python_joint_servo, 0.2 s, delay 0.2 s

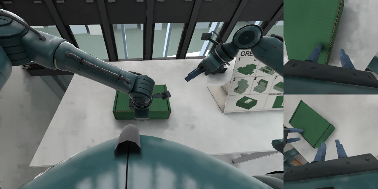R joints 54 65 -45 110 94 -79 -7, 461 -246 187, 21 46 -87, 73 -66 -17, 31. L joints 100 6 -114 112 76 -68 14, 365 -30 83, 25 -2 -97, -96 8 -25, 56. Torso joints 368. Base. Head -5 50. Camera 106 -7 512, 64 -6 -77, -9 -100 0
right.servo_j([0.949, 1.127, -0.793, 1.914, 1.633, -1.375, -0.124])
right.gripper.move(0.031)
left.servo_j([1.750, 0.108, -1.989, 1.954, 1.325, -1.185, 0.252])
left.gripper.move(0.056)
torso.move(0.368)
base.move(0.000, 0.000, 0.000)
head.move(-0.086, 0.873)

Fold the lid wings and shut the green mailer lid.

right.servo_j([0.949, 1.125, -0.792, 1.911, 1.635, -1.375, -0.127])
left.servo_j([1.740, 0.105, -1.997, 1.947, 1.315, -1.180, 0.253])
